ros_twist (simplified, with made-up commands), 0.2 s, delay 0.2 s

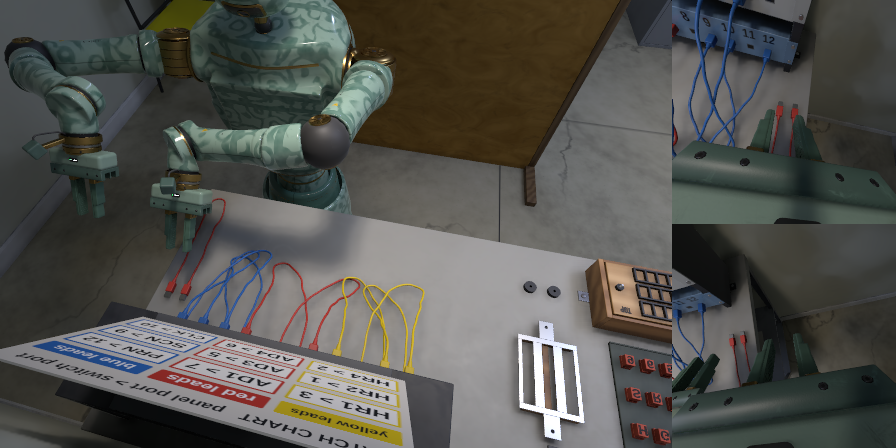R 550 -258 180, 57 1 -82, -1 -100 -2, 27. L 557 -85 116, 71 -1 -71, -1 -100 -1, 27. Base. Camera 906 339 805, -55 -13 -82, -21 98 -2

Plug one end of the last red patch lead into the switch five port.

right_twist: {linear: {x: 0.000, y: 0.000, z: 0.000}, angular: {x: 0.00, y: 0.00, z: 0.00}}
right_gripper: {position: 0.027}
left_twist: {linear: {x: 0.002, y: -0.002, z: -0.086}, angular: {x: 0.00, y: -0.14, z: 0.00}}
left_gripper: {position: 0.027}
cmd_vel: {linear: {x: 0.000, y: 0.000}, angular: {z: 0.00}}
